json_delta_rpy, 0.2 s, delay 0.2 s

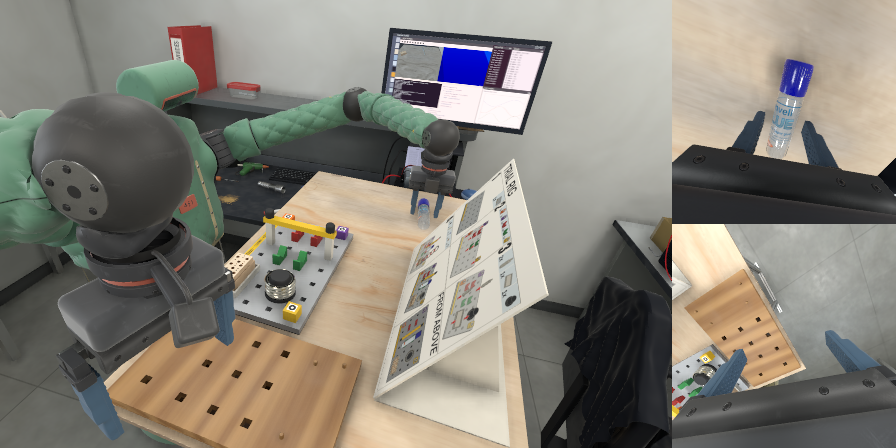R 628 -686 1276, 0 0 -100, -31 -95 0, 110. L 845 53 1110, 0 0 -100, 100 7 0, 52. Base. Camera 817 -861 1581, -20 83 -52, 96 27 6

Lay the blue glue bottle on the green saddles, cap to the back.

{"left": {"position": {"x": -0.3, "y": 0.3, "z": -0.1}}}
